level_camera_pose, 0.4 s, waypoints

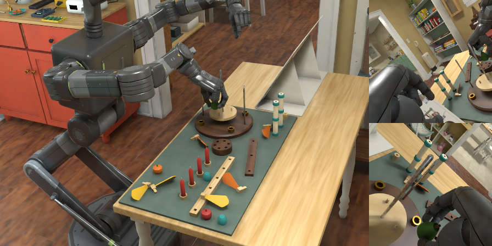R 44 818 1477, 6 100 1, 96 -6 -29, 23, tips 15 26 124, 24 64 125, 6 64 125, -10 43 56, -22 41 51. L 162 695 1824, 2 85 -52, -19 51 84, 15, tips 15 -26 124, 16 -68 125, 6 -44 74, -10 -40 66, -21 -39 60. Base. Camera 955, -4 52 86, 100 8 0
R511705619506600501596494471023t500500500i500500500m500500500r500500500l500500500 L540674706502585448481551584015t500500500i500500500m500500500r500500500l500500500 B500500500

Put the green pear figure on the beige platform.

R514712628507600502596494472008t501513497i499494499m500493497 L540674706502585448481551584014l501500500
